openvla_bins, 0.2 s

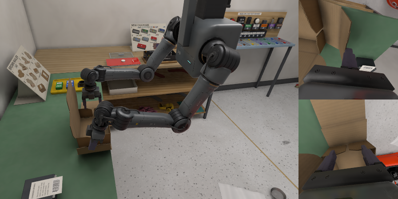R -344 39 1204, -5 82 56, 97 -10 23, 79. L -262 218 902, -37 81 45, 26 55 -79, 0. Base. Camera 1632, 5 -82 -56

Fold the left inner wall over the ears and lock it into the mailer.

128 128 128 128 128 128 218 122 106 142 128 128 128 0 128 128 128
